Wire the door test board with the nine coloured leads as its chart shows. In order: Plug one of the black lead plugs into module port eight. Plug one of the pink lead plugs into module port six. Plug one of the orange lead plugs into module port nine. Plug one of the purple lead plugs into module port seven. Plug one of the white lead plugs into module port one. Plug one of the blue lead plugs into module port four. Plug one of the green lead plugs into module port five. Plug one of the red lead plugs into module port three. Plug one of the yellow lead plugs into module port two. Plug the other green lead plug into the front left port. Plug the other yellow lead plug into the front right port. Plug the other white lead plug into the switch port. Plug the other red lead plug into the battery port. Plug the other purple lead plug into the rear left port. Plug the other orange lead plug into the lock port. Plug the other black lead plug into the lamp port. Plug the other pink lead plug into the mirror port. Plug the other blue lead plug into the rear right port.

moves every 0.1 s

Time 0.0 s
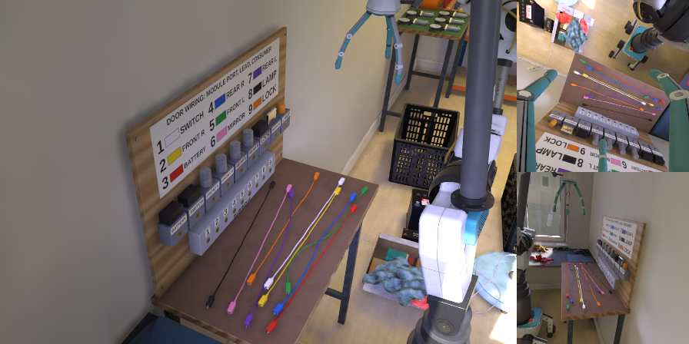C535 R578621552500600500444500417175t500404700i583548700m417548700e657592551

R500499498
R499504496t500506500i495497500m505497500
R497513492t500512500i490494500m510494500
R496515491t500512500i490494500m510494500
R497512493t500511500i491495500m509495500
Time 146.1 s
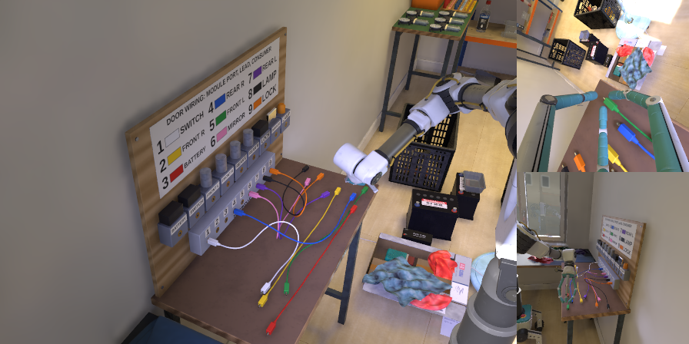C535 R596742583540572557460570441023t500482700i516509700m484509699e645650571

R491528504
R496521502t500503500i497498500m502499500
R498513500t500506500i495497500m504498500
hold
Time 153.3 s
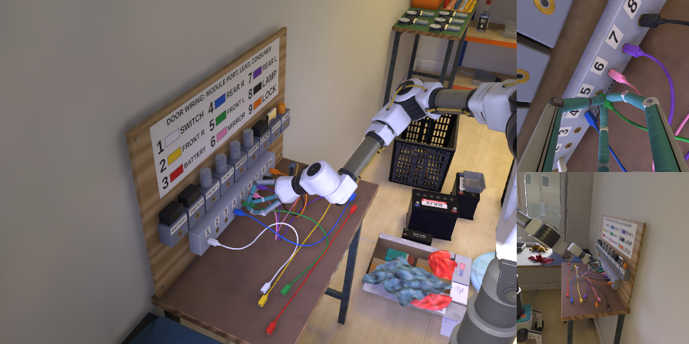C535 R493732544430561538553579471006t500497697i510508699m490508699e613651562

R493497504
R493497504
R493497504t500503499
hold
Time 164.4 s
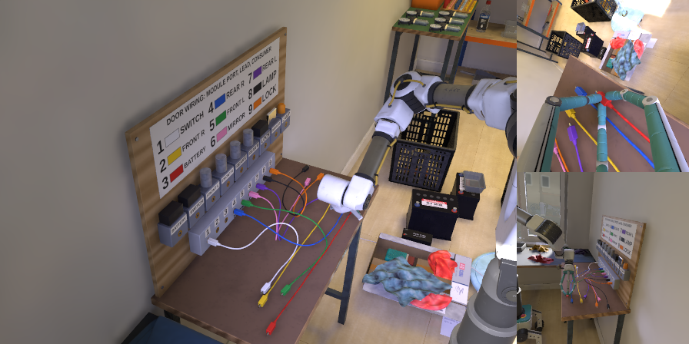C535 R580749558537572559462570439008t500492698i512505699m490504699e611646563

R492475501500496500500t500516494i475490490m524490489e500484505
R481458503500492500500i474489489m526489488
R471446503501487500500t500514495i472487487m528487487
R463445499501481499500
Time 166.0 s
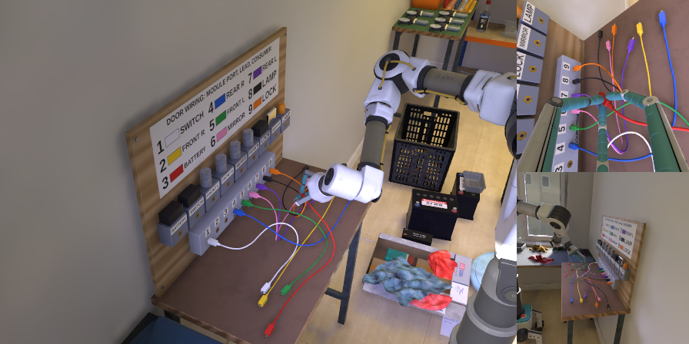C535 R533720540472567569525574438006t500495697i511506699m491505699e596628558

R464491474502473501500e503503502
R463493474502473501500i470491487m530491486e509513505
R462496473501473501500e512519506
R459503472501472502500e510523503
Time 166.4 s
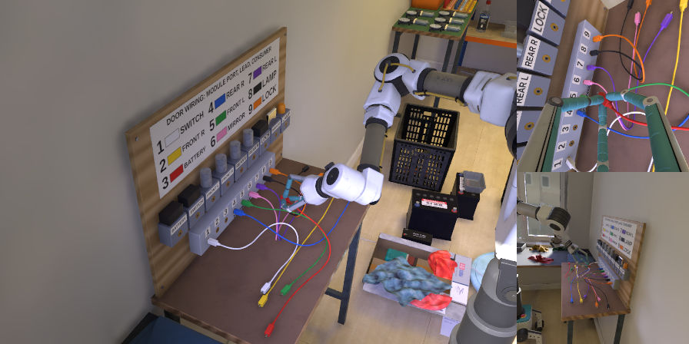C535 R522718533456566561539575447006t500496697i511506699m491505699e596630558

R456510469501472502500t500509497e503520498
R452519468502473502500
R448526468502474502500
R444529474501477502500e491524486
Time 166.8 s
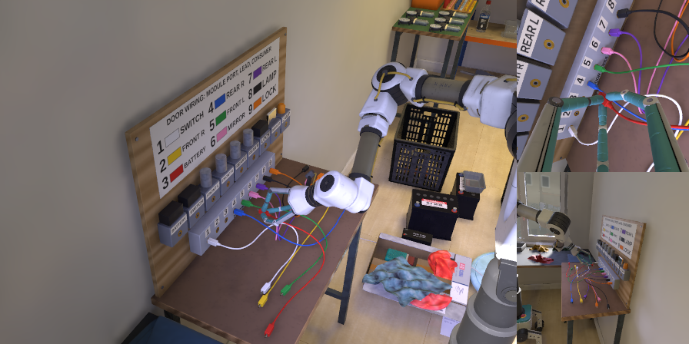C535 R503724522438564545552577463006t500496697i511506699m491505699e595636556

R444528483500481502500e493524487
R452521495
R463513504500493501500t500508498m531492486
R477506505
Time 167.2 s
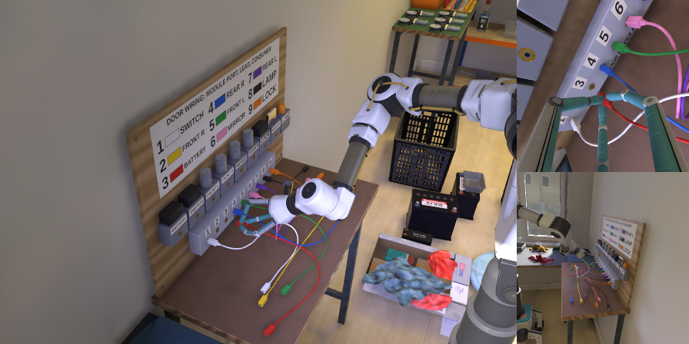C535 R489731519432563537556578470006t500495697i511506699m491505699e592642551

Ri469491487
R496500501
hold
hold
hold
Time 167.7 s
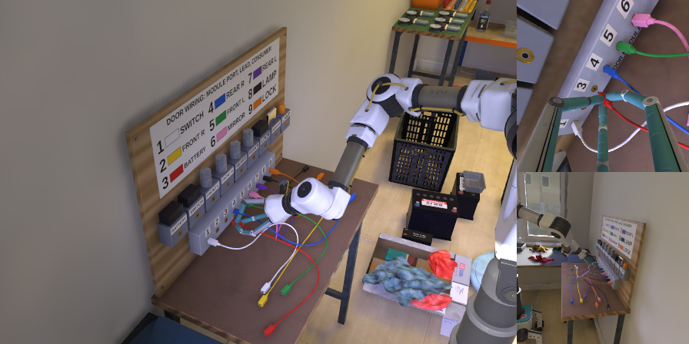C535 R486732520431563536556578471006t500496698i511506699m491506699e592642551

R498498500t500506498i468491486
R496498501500499499500
hold
R497498500i468492486m532492486
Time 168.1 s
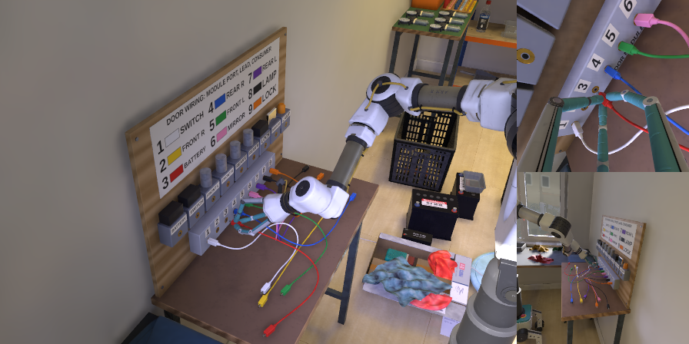C535 R485732520431564535557577471006t500495698i511506699m491505699e591642551

R496498501500500500500m532492485
R493498502
R492498503t500505498
R492498503
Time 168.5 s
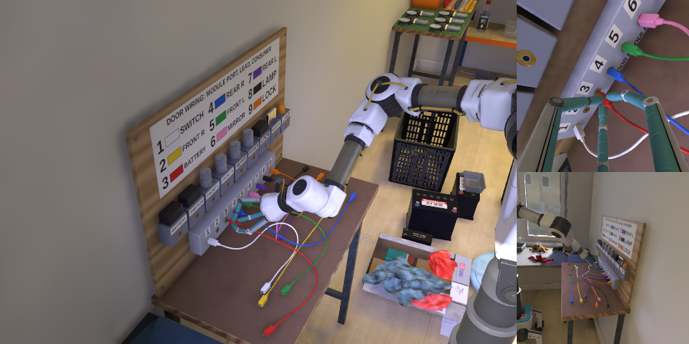C535 R483732521431564535557577471006t500495698i511507699m491505699e591642550

R493499503i468492485
R494499503
hold
hold
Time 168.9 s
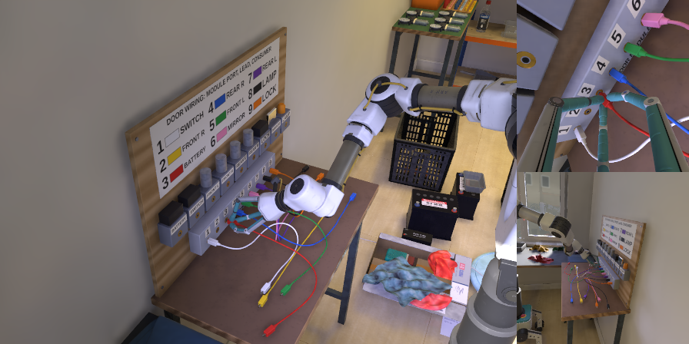C535 R482732522431564535557577471006t500496697i511508699m490506699e590642550

R497498501
Ri468490486m533492485
R498498501
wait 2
R497498503
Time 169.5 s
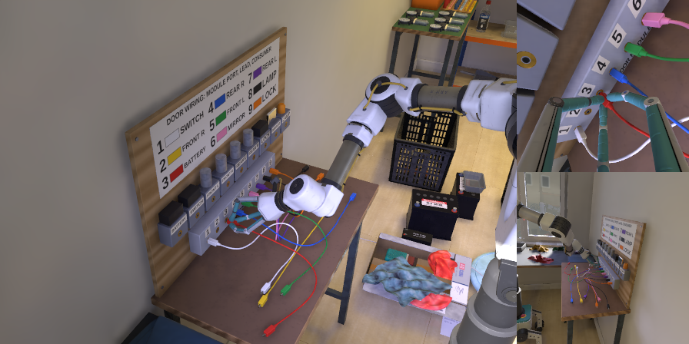C535 R482732522431564535557577471006t500496697i511508699m490506699e590641550

R495497504
R494497506
R493497506
R492498506
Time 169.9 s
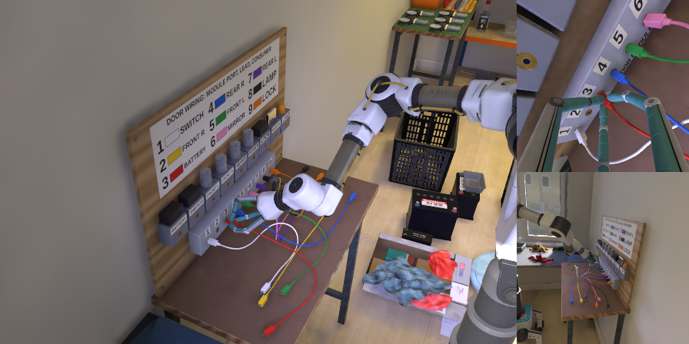C535 R481731522432564535557577471006t500497697i511509699m490508699e590641550

R492498506
hold
hold
hold
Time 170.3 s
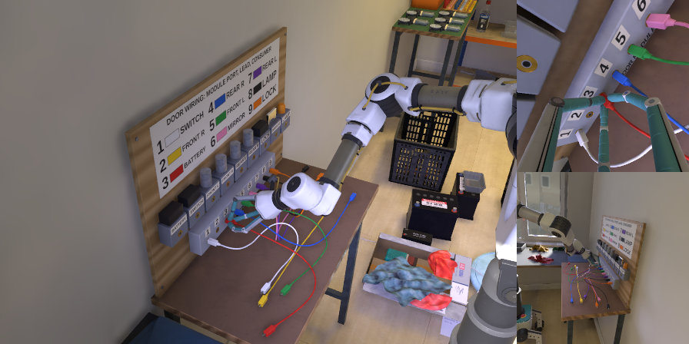C535 R480731523432564535557577471007t500498697i511510699m490508699e590641550

hold
R499498502i476491490m525491490
R502496501t500501500i492497497m509497497
R508488498500501500500t500499500i501500500m499500500
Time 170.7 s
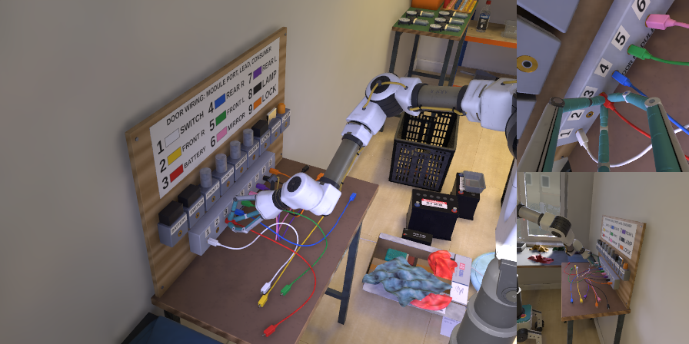C535 R480731523431564535557577471008t500498697i511510699m489509700e590641550

R516479496500502500500t500498500i501500500m499501500
R533472496500507499500t500497500i502501500
R551470498499513499500t500497500m500501499e514486516
R560475505499519499500t500490501i505502500m496501500
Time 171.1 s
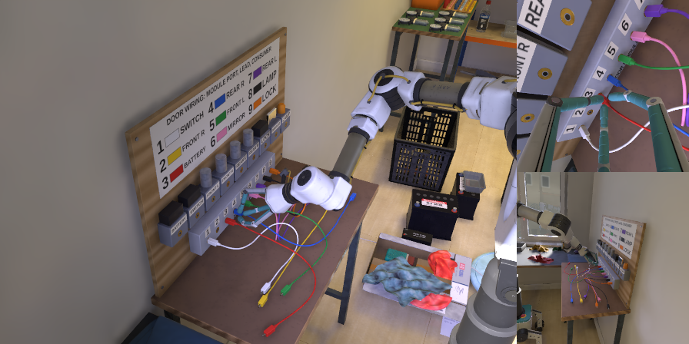C535 R488725523434565538556576467012t500495697i513511699m488510699e593638553

R562481512499522499500t500489502i503500500m497500500
R558489520500525499500t500491502i502498500m498499500
R553494525500526499500i499497500
R548498529499527498500t500498501
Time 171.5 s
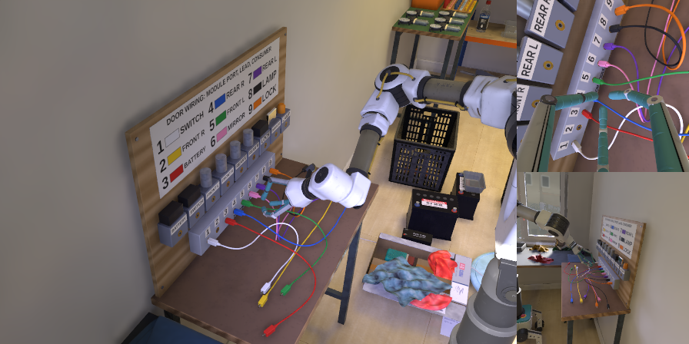C535 R509720530447566554545575452022t500484699i516509699m485509699e598638557

R545500531499527498500
R543500532499527498500e512504507
R543500532499526499500t500499500e513503508
R543500532500526499500
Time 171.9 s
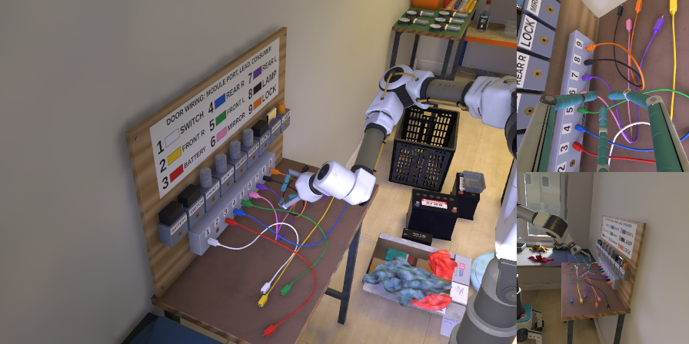C535 R524721541465568565531574440022t500482699i515509699m485509699e602639559

R543500533499526499500
R543500533499527499500
R543500534499527499500
R542500533499527499500
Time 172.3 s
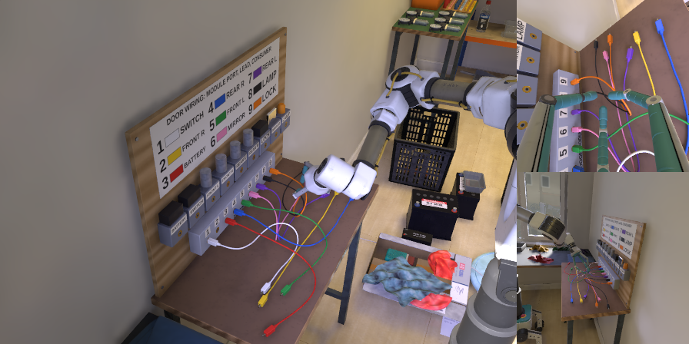C535 R538721552485569571513573433023t500482699i515509699m485509699e607641562

R542500534499526500500
R542501534499526500500
R543501535499526500500e524497512
R543500535499527500500
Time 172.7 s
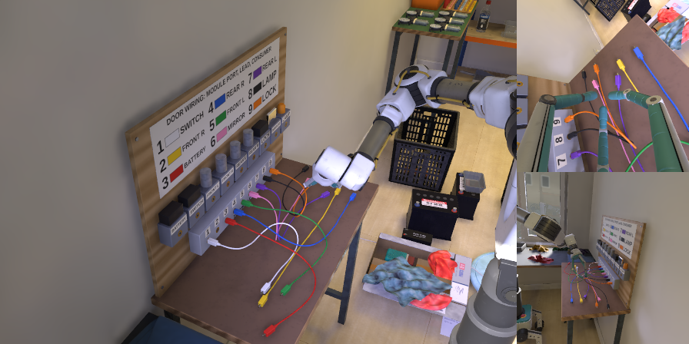C535 R553722563505570571494572430023t500482699i515509699m485509699e614642566

R543500535499527500500
R543500535499527500500
R542501535498526500500
R540504533498525500500
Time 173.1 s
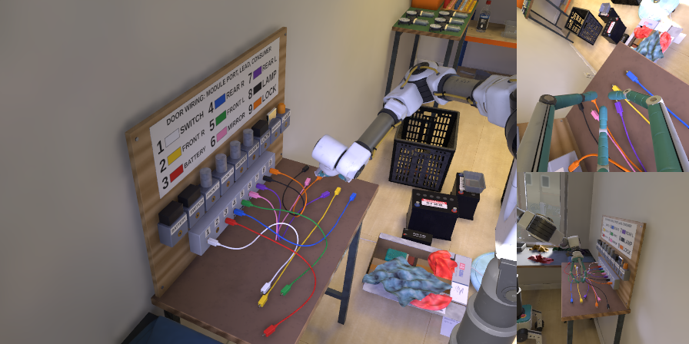C535 R567723574525571566474570434023t500482699i515509699m485509699e622640569

R536508530499523500500
R526514522499518500500
R516519513500513500500
R507515505
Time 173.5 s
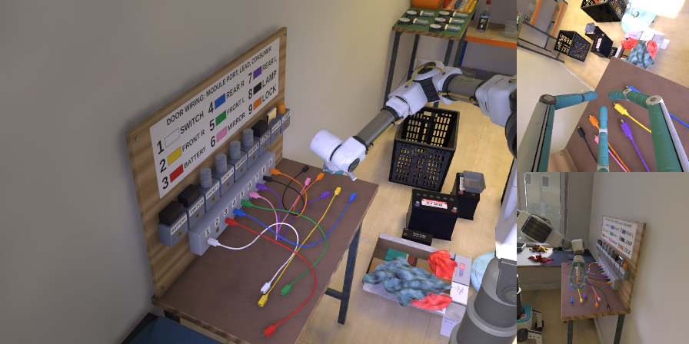C535 R576728581537572559462570439023t500482699i515509699m485509699e628641571

hold
hold
hold
hold
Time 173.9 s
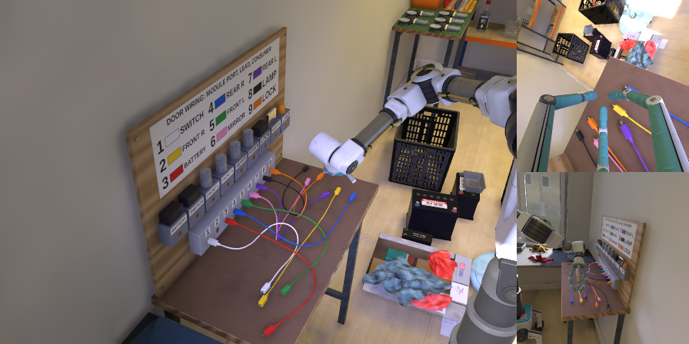C535 R576729581538572558461570440023t500482699i515509699m485509699e627642570

R498510502
R495521506
R492533509e488511493
R490538511
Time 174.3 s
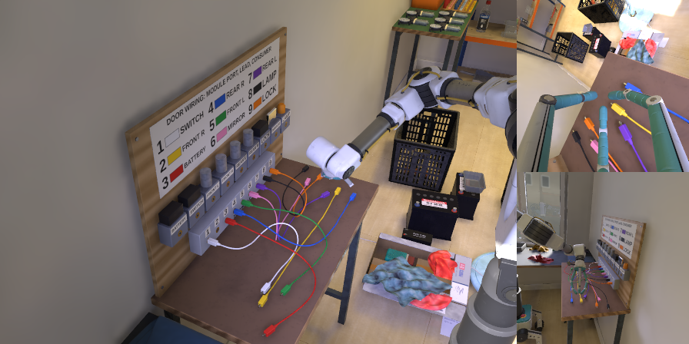C535 R574736583538572558461570440023t500482699i515509699m485509699e625644569

R491538509
R493534507
R495526504
R497519502
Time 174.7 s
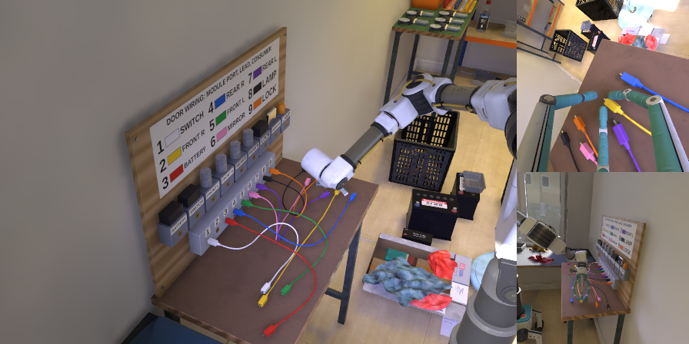C535 R572747586539571558461570440023t500482699i515509699m485509699e621649566

R497512497
R496506493
R495502489
R495500488t500503500i499499500m502499500
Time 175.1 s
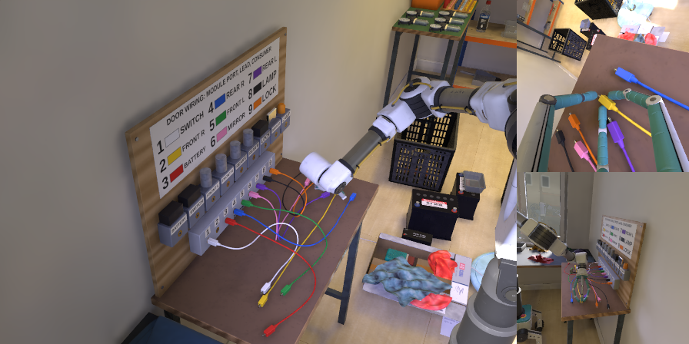C535 R571749585538572559461570440022t500482699i515508699m485508699e619651565

R497500491t500505500i497499500m504498500
R499501495
R500501497t500505500i497499501m504499500
R500501498t500505500i501501501m500501500
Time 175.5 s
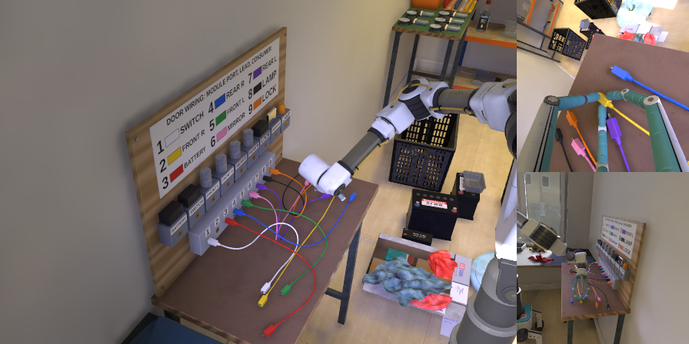C535 R570749583538572559461570440013t500488700i513506699m488505699e618651564

Rt500505500
R501501499499500500500t500504498i494498498m507498498
Rt500506497i490497497m510496497
hold
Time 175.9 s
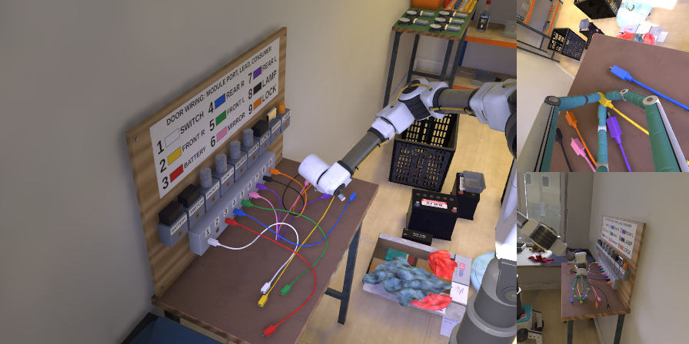C535 R570750583538572558461570440011t500489699i512505699m489505699e618651564

Rt500508498i489497497m510496497
Rt500509497i488496496m512495496
hold
Rt500511496i486495495m514494495
R500498499t500512496i484494494m516493494
R498488498500499500500t500513496i483493494m517493494
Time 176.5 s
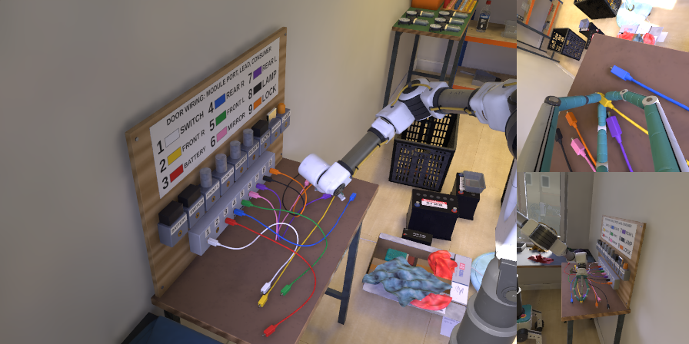C535 R570749583538572558461570440009t500490698i511505699m489504699e618651564

R495474498500497500500t500513496i482492493m519492493
R489455496501493500500t500512496i480491492m521491492
R482442494501489500500i478490490m523489490e502473510
R474439486501484500500t500511495i476489489m524488489
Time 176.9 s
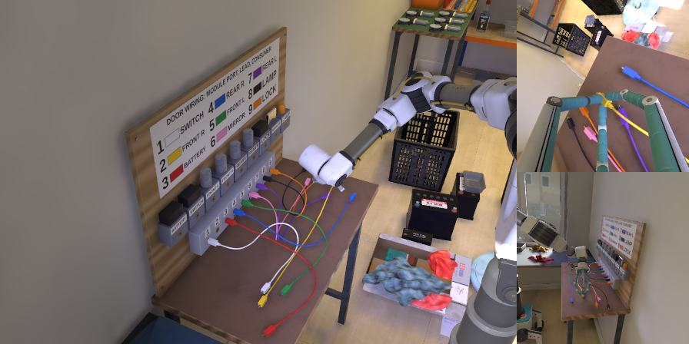C535 R566737582533572561466570437007t500494698i511505699m490505699e619647566

R469444477502480500500t500512495i475489489m525488488
R467457468502477499500t500513494i474488488m527488487
R467470461503475499500t500513495i472488488m528487487
R468481457502474499500
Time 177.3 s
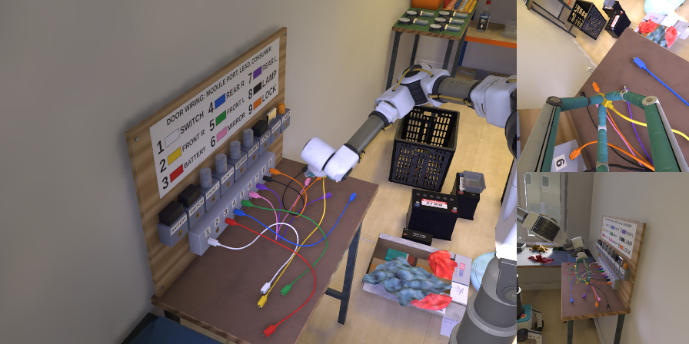C535 R556725575520571568480571432006t500495697i511505699m490504699e616641567

R468486455502474500500
R468489455502474500500e482497492
R468490455502474500500t500512496i472489487m529488487e480496491
R468491455502473500500
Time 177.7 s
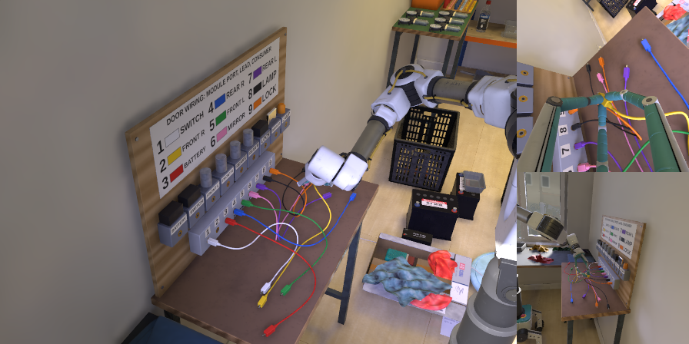C535 R543721560498569572502573431006t500495697i511505699m490505699e610641564

R468491455502473500500
R469491456502473501500i471490487m529489486
R468490456502474501500
R469491456502474501500
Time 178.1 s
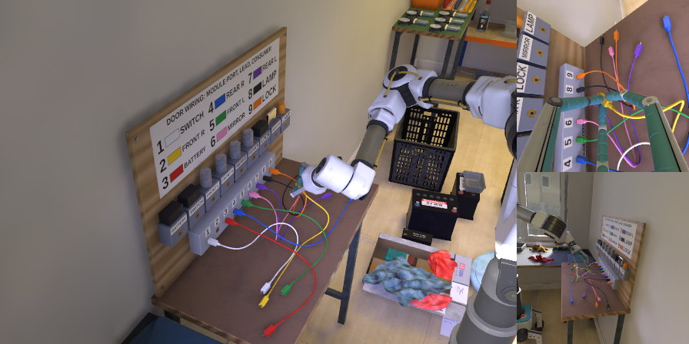C535 R531718547477567570521574436006t500495697i511505699m490505699e605640561

R468491456502474501500
R468492456502474501500t500510496i471490487m529490487e486492493
R467493456501474501500
R464498455501473501500
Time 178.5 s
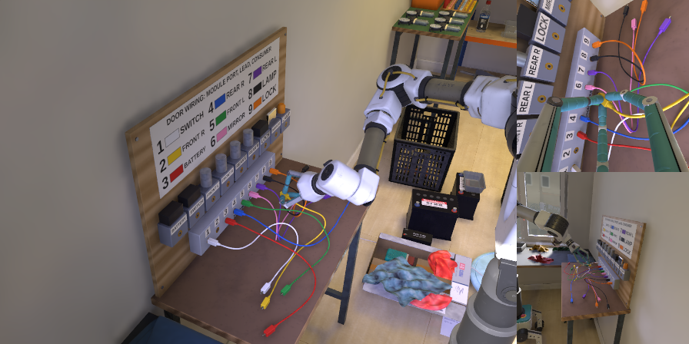C535 R520716533458566562537575445006t500495697i511505699m490505699e599638558

R461504453501473501500i471491487m529490487
R458513453501474502500
R454520453501476502500e478506480
R452527455501477502500
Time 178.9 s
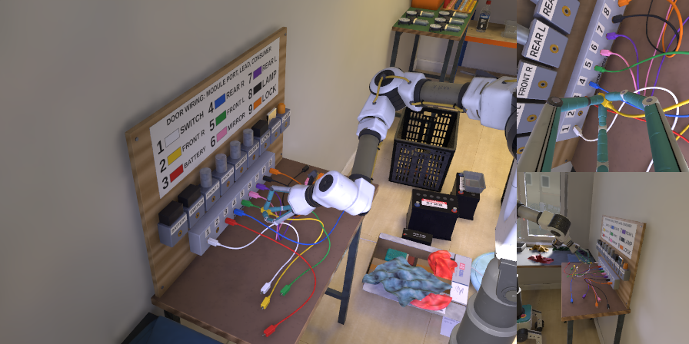C535 R505720518442564550549576458006t500495697i511505699m490505699e593639553

R449529459501479502500
R447529468501481501500t500509498i470492487m530491487
R447526479500485501500
R454519492500490501500
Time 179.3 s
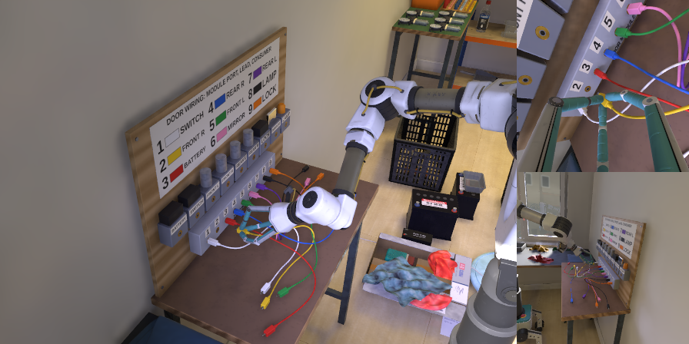C535 R490728508433563539555577468006t500495698i511506699m490506699e586642545

R464512501
R478505504
hold
hold
